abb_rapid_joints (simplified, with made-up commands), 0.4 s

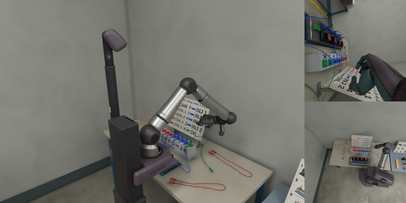R joints 7 49 -20 84 -114 -100 -7, 551 19 279, 38 59 -72, -64 73 26, 13, tips 17 27 106, 17 67 108, 7 43 74, -10 40 66, -21 39 59. Torso joints 806. Base. Camera -466 -744 903, 57 76 -32, 79 -61 -4
MoveAbsJ [6.8,49.0,-20.0,83.5,-113.7,-99.7,-7.2], v10, fine, tool0;
g_MoveTo 12.6;
Set_thumb [17.1,27.4,106.3];
Set_index [17.4,66.7,107.6];
Set_middle [6.6,43.2,73.7];
Set_ring [-9.8,40.3,65.8];
Set_little [-21.4,39.2,59.5];
Set_torso [805.7];
Set_base [0.0,0.0,0.0];

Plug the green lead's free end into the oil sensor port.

MoveAbsJ [6.7,48.5,-20.0,84.2,-113.9,-99.7,-7.5], v50, fine, tool0;
g_MoveTo 12.2;
Set_thumb [17.2,27.7,106.8];
Set_index [17.5,66.7,108.1];
Set_middle [6.6,43.2,73.8];
Set_ring [-9.8,40.3,65.9];
Set_little [-21.2,39.4,60.0];
Set_base [18.5,-10.3,0.0];
